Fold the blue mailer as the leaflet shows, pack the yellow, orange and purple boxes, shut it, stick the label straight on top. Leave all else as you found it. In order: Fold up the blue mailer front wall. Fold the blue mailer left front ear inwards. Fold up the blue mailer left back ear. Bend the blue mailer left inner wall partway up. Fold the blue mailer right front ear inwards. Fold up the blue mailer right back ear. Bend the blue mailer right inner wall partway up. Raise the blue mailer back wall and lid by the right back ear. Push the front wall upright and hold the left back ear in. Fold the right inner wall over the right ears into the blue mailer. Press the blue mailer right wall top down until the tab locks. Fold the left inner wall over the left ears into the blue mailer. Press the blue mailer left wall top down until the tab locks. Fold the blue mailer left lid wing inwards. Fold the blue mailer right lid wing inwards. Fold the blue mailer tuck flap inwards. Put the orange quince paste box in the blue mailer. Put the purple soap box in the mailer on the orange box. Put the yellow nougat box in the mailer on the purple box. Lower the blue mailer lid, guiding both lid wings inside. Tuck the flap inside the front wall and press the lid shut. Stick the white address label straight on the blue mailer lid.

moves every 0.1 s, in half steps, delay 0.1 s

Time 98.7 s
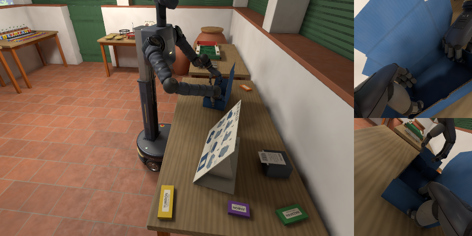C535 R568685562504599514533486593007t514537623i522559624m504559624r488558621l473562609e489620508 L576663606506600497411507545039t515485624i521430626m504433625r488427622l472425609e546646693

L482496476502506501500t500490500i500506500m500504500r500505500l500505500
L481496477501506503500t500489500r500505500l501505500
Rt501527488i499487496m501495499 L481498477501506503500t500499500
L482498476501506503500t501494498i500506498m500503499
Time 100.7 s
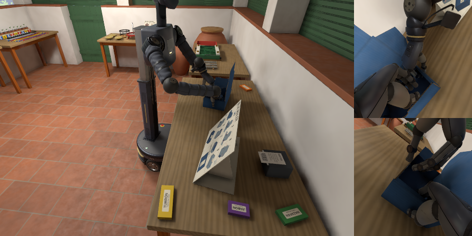C535 R568685562504599514533486593005t515538623i522559625m505558625r488558621l473562609e489620508 L556664578498600504423496564010t515465624i521441626m504440625r488439622l473438610e544647666

L491512476502508504500
L495512481502506501500
L498508487502504501500
hold
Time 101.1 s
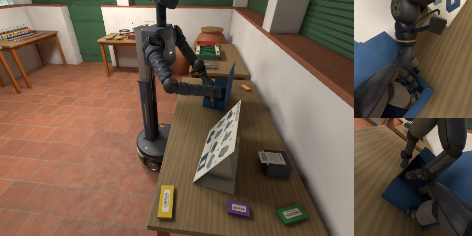C535 R568685562504599514533486593005t515538623i522558625m504558625r488558621l473562609e489620508 L554667573496600506427493568010t515465624i521441626m504440625r488439622l473438610e544646661

hold
Rt502529486r500498500
L500500500
L499506502
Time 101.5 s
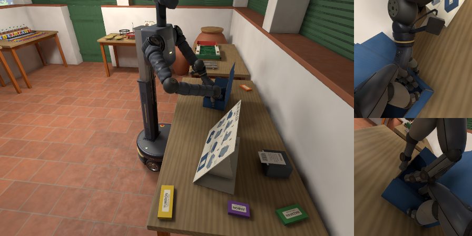C535 R568685562504599514533486593005t515539623i522558625m504558625r488558621l473562609e489620508 L554667572496600507427492568010t515465624i521441626m504440625r488439622l473438610e544646661

L496516502498500499500
Rr500497499 L498520503498498499500
R501498503 L499520502
L499524502
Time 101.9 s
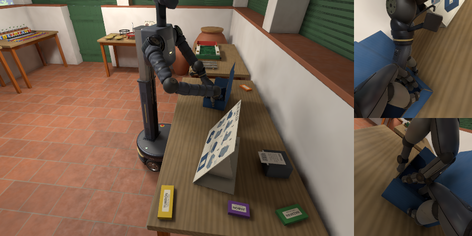C535 R568685562504599514533486593003t515539623i522558625m504558625r487558621l473562609e489620508 L553669572497600505427494568009t515465624i521442625m504441625r488439622l473438610e543647662

L498530503
L497536505i501497501
L497542505i501496501
L496544507i501495502m500497500
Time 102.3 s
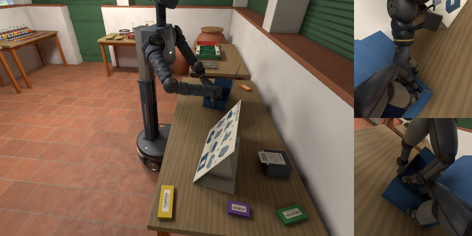C535 R568685562504599514533486593004t515539623i522558625m504558625r487558621l473562609e490620509 L554670572499600503426497568007t515465624i520444624m504443625r488439622l473438610e542648663

Li502493503
Rt500515494i499493497m500497498r500498499 Li502492504m499495501
Rt500499500i500499500m500499500r500499500 Li502491504
Rt500498500i500501500m500501500r500501500l500502500 Li502490504m499494502
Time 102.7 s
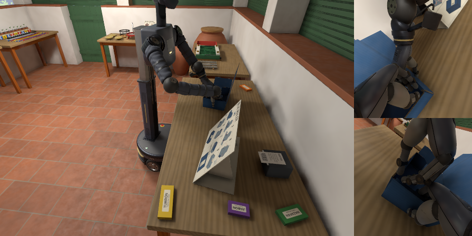C535 R568685562503599513533486593004t515539623i522559625m504559625r487558621l473562609e490620509 L554670572499600502426498568007t515465624i521445624m504443624r488439622l473438609e542648663

Rt500498500i500503500m500503500r500503500l500503500 Li502489504
R498498499t500498500i500504500m500504500r500504500l500505500 L495542504m500494501
Rt500493500i500506500m500506500r500507500l500507500 Li502488503
Rt500492500l500503500 Li501487503
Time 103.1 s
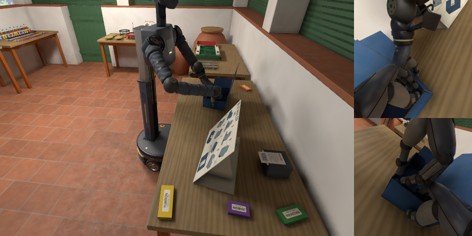C535 R568685562503599513533486593012t515535624i522562626m504562625r487562622l473566609e490620509 L554670572499600502426498568008t515465624i521444624m504441625r488439622l473438609e542648663

Ri499502500 Li501487504
R501496503t500497501 Li501487504
Li501486505m500494502
L499540506
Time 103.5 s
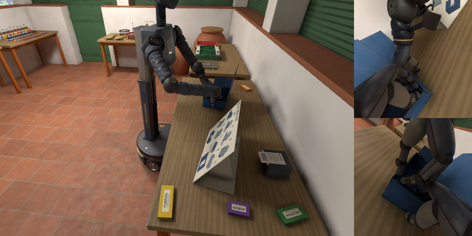C535 R568685562503599514533486593023t514528624i521565626m504566625r487566621l473568609e490620509 L553670572499600502426498568009t515465624i521443624m504441625r488439622l473438610e542648663

Li502485504
Li502484503
Li502484503m500496501
Li502484503
R502488501t501496500i500504500m500504500r500504500l500504500 L500520504i502483503
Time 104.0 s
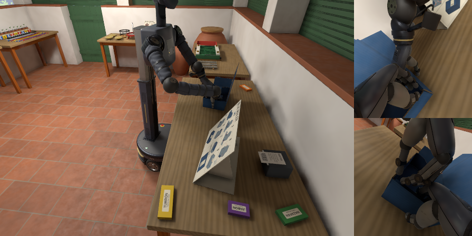C535 R568685562503599514533486593023t514528625i521565626m504566625r487566621l473568609e490620509 L553670572499600502426498568010t515465624i521443625m504439626r488439622l473438610e542648663

R502470501 L500480504m500497500e515486486
R502444497 L508452521i501485503
R499418497 L519442555i499502500
R498422503498508499500t500505499i500498499m500499499r500495500l499496500 L524460574497508501500t500510501i498502498m500490500r500491500l500492500e533486570
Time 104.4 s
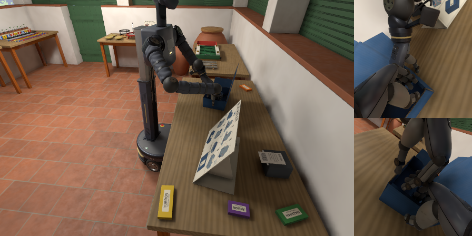C535 R569678562504599514533486593030t515524625i521569626m504569625r487570622l473572609e489617507 L554665574497600505427494568019t515465624i523427628m504437626r488439622l473438610e544647663

R501454510497520501500t501515497i500492498m500496499 L523482567489520498500t500518500i499494497m500487499r500484500l500483500e526490594
R505484512496530502500t500503500i500499500m499500500 L532494565483528497500t500524500i500484498m500486499r500480500l498478500e513492612
R505494515498534503500t501510497i500495499m500498499 L544496575481530496500t500521500i500483500m500483500r500485500l500483500e504486632
R503496518498532503500t499496501i500500501m500498501 L552494586481526496500t500513500i500490500m500487500r500487500e499474641
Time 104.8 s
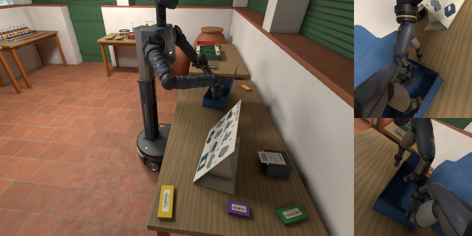C535 R569667564505599511545488588018t516533623i521564624m504567625r487565621l472568609e487612503 L559660589498600498436500577045t515482624i521422626m504424625r488424622l472421610e550644682

R505496524498528503500t500503499i500498500m500499500 L554494594483524497500
R506498525498526503500t501512496i500494498m500496499 L556496595484522495500l500497499
R506502525498526503500t499496501i500501500m500499500e511492502 L557496593486520496500l500497499
R506506522499524502500i500503501 L558498592486520496500
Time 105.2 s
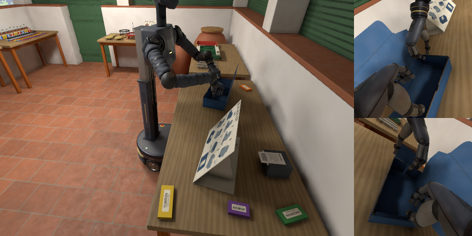C535 R570666568504600508564491576011t516537622i521562624m504565624r487565621l472568609e487610503 L572658608501599485452513587069t515495624i521412626m504411625r488411622l472411609e548636713

R506506522497524501500 L559500590486518496500
R504510525498524503500t500496501 L558504592486518496500
R505512526498524503500 L558504592486518496500
R508514526498526503500 L558508592486518496500
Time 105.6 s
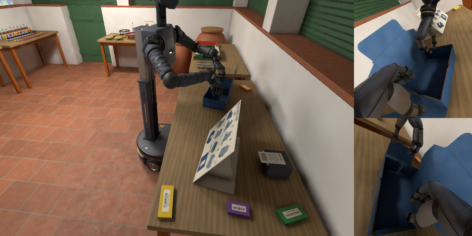C535 R571668573504600506578493563020t515530624i521564625m504565625r487565621l472568609e490611504 L585658628501597475466524591069t515495624i521412626m504411625r488411622l472409609e543622734

R508518526496528502500 L559514590484520495500
R507524527496528502500 L556524586483522493500
R506530529498532503500 L552534581483524493500
R506538525498536503500 L544546567482524492500
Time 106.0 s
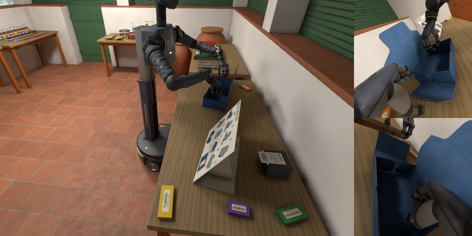C535 R573672579502600503589497546020t515529624i521564625m504565625r487565621l472568609e494617509 L598661648500593464480535591069t515495624i521412626m504411625r488411622l472409609e538618741

R507546520496536502500 L533562547480524491500
R504548516496532502500 L516570521483522493500
R502544508497526501500 L500568496488518493500
R501540503499518502500 L494550487491510495500
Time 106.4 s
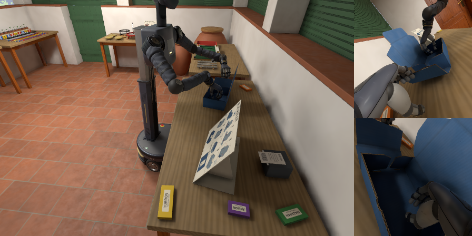C535 R574681584500600501598500521020t515529624i521564625m504565625r487565621l472568609e497627517 L605673659498587451498549587069t515495624i521412626m504411625r488411622l472409609e539629732

R498538499499508502500e500514512 L495522493498504496500
R497534501e499510506
R499532502e496510507
R500524500
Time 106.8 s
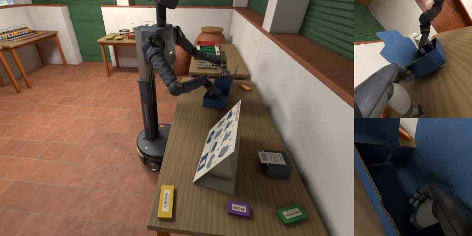C535 R574690584499600500599501513020t515529624i521564625m504565625r487565621l472568609e496631521 L605680657498585448504552585069t515495624i521412626m504411625r488411622l472409609e539633728

hold
hold
Rt502501500
Rt502504500
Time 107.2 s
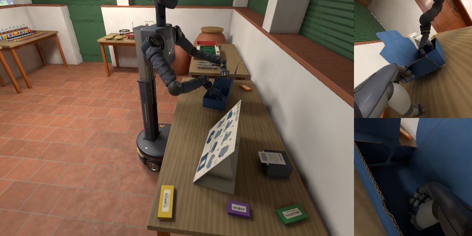C535 R574690585500600501599500513022t514528624i521564625m504565625r487565621l472568609e497631521 L604680657498585448504552585069t515495624i521412626m504411625r488411622l472409609e539633728

Rt502508499i500498500m500499500 L491496481495500501500
Rt502513497i500495499m500497499 L472490444487496502500
L465488429485496503500
Rt502510498 L474490441486498501500
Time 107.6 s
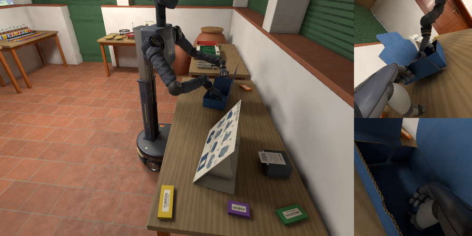C535 R574690585500600500599500513019t514530624i521564625m504564625r487565621l472568609e497631521 L601678651498583444503556583069t515495624i521412626m504411625r488411622l472409609e537635728

Rt500492502i500503501m500502501 L482492452486500501500
Ri500505502m500503502 L482490455488500500500i500499500e494514490
Rt499490503i500506502m500504502 L483488450488500500500e496514486
Rt499490503i500506502m500504502 L483490446486500501500i500498500e493522477
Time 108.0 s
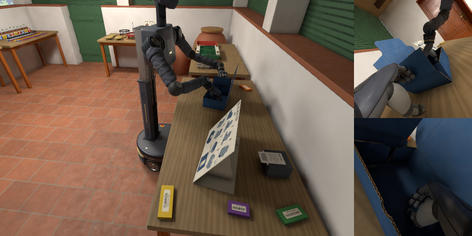C535 R575690585501600501599499513010t516536622i521561624m504562624r487565621l472568609e496632521 L596676640498576436502565576069t515495624i521412626m504411625r488411622l472409609e534639726

Rt499490503i500506502 L484490444488502500500e495520476
Rt499488502i500506502m500504501 L486490452496506500500e506508482
Rt499487502i500507502 L488490458507508500500
Rt499486502m500504501 L491492460519508499500
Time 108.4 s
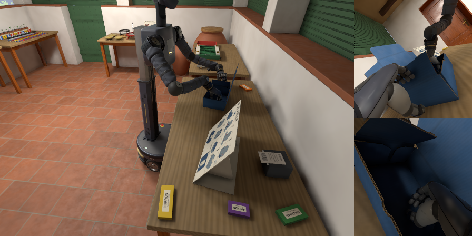C535 R575690585501600501599499513013t515535623i521562625m504564625r487565621l472568609e496631521 L592673628496571430503570571069t515495624i521411626m504411625r488411622l472409609e534643721

Ri500508502 L494498466522512499500t500498500i501500500m500501500r500503500l500502501
Rt499488502 L502506476517518498500t500492500i500504500m500502500
Rm500502501 L508512482513522498500t501484500i500508500m500504500
Ri501508501m500501501 L510512483513522498500t501479498i500511499m500507499
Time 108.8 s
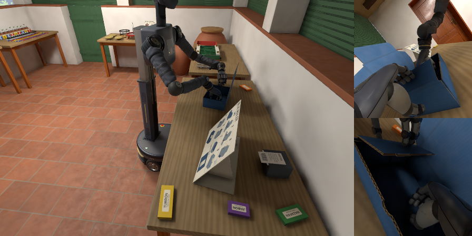C535 R575690585501600501599499513020t515529624i521563625m504566625r487565621l472568609e496631521 L590672622491580441512560579066t515493624i521412625m504412625r488413622l472411609e541639718

Rt500491502i501508501 L506512482514520496500t501486498i500510499m500507499r500503500l500503500
Ri501508501 L503512483514516496500t499510500i500499500m500501501l500501500
Rm500500501 L500512484516514496500t499515501
Rt500495502i500503501 L500512484516514496500i500495501l500501500
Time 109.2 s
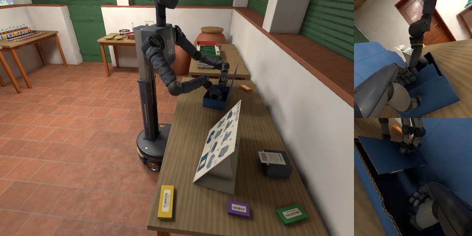C535 R575690585500600501599500513027t514525625i521568626m504566626r487565621l472568609e497631521 L590674618485585450525552581043t516478623i521421625m504418624r488416622l472413610e548637711

Ri500501501 L500512484520510493500t500502500i500500501m500502500r500502500l500504500
Rt501498501 L500514484528506491500i500502500m500503500
Rt501498500i500499500m500499500 L500512488526502492500
Rt501499500i500498500 L500508496512500495500
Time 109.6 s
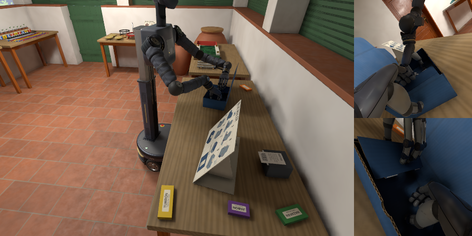C535 R575689585500600501599500513028t514524626i521569627m504566626r487565621l472568609e497631521 L590677616486593466534537586056t515488624i521417626m504418625r488418622l472416609e553634707

Rt501500499i500497499m499499499
Rt501502500i500496499 L504502500
Rt501503500m500500499
Rt502504500i499495499
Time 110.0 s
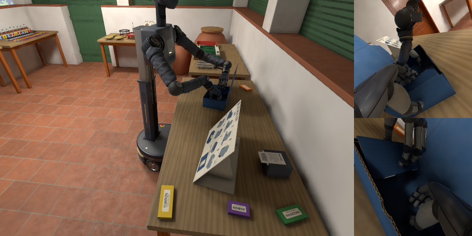C535 R575690585500600501599500513028t514524625i522569626m503565625r487565621l472568609e497631521 L590678616488595471535531588054t515488624i521418625m504418625r488418622l472417609e554634706

Rt502504499i499496499
Rt502504499 Lm500501500
Rt502504500i500499500 L502506497508500498500t500497500i500502500r500506500l500506500
Rt502505500 L501512494523500493500t500492500i500504500m500502500
